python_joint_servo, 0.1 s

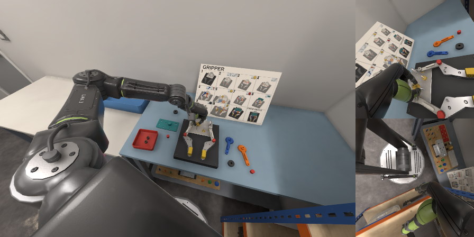R joints -63 8 -1 140 0 -80 -43, 1 -251 755, -43 -49 -76, 48 59 -65, 96, tips 15 -12 123, 21 106 124, 4 106 125, -13 107 122, -28 104 102. L joints 81 59 -94 117 64 -48 29, 459 166 948, 0 0 -100, -79 61 0, 2, tips 15 -35 124, 16 -60 125, 6 -44 63, -10 -42 56, -22 -42 51. Torso joints 458. Base. Head 33 49. Camera 85 43 1424, 55 36 -76, 55 -84 0
right.servo_j([-1.106, 0.133, -0.025, 2.451, 0.008, -1.402, -0.747])
right.gripper.move(0.096)
right.move_thumb(0.015, -0.012, 0.123)
right.move_index(0.021, 0.106, 0.124)
right.move_middle(0.004, 0.106, 0.125)
right.move_ring(-0.013, 0.107, 0.122)
right.move_little(-0.028, 0.104, 0.102)
left.servo_j([1.416, 1.023, -1.635, 2.038, 1.116, -0.839, 0.499])
left.gripper.move(0.002)
left.move_thumb(0.015, -0.035, 0.124)
left.move_index(0.016, -0.060, 0.125)
left.move_middle(0.006, -0.044, 0.063)
left.move_ring(-0.010, -0.042, 0.056)
left.move_little(-0.022, -0.042, 0.051)
torso.move(0.458)
base.move(0.000, 0.000, 0.000)
head.move(0.578, 0.857)

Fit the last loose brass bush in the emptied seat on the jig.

left.servo_j([1.409, 1.021, -1.636, 2.036, 1.107, -0.835, 0.506])
left.gripper.move(0.000)
left.move_thumb(0.016, -0.045, 0.121)
left.move_index(0.017, -0.050, 0.122)
left.move_little(-0.021, -0.042, 0.051)
head.move(0.577, 0.856)
